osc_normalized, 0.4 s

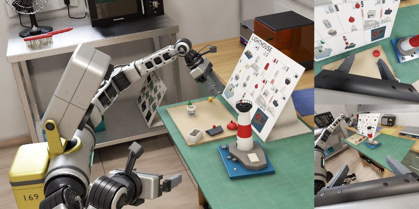R 304 -285 278, 43 80 -42, 89 -46 5, 110. L 565 420 144, 56 -22 -80, -37 -93 0, 67. Base. Camera 334 -1180 927, 0 89 -46, 99 -5 -10

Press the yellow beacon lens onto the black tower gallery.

[0.000, 0.000, 0.000, 0.000, 0.000, 0.000, -1.00, -0.072, 0.496, -0.184, -0.004, -0.004, 0.443, -0.22, 0.000, 0.000, 0.000]
